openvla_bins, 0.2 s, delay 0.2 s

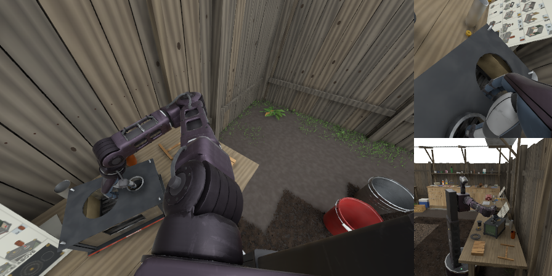R -291 188 497, 25 54 81, -87 49 -5, 47, tips 12 9 105, 20 69 106, 6 69 105, -9 34 55, -18 33 50. Base. Head -85 46. Camera 1373, 0 -69 -72

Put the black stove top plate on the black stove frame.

128 124 123 128 128 128 149 128 128 128 128 128 128 128 128 128 128 128 128 128 128 128 128 128 128 128 128
